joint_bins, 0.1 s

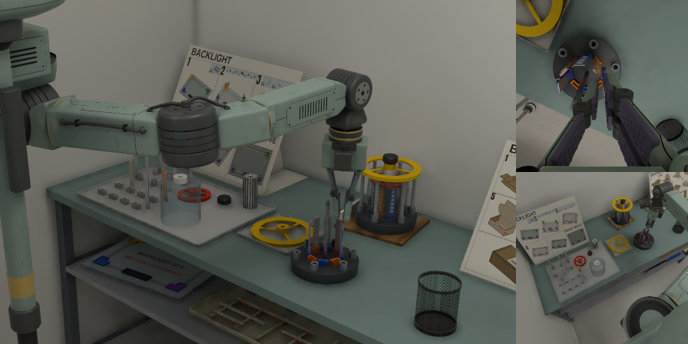R joints 83 95 -89 80 -85 90 -35, 665 -406 133, 2 0 -100, 53 -85 1, 8. Torso joints 587. Camera -604 -1301 827, 70 61 -37, 67 -75 2

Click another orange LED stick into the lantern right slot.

124 130 129 135 130 129 135 19 128
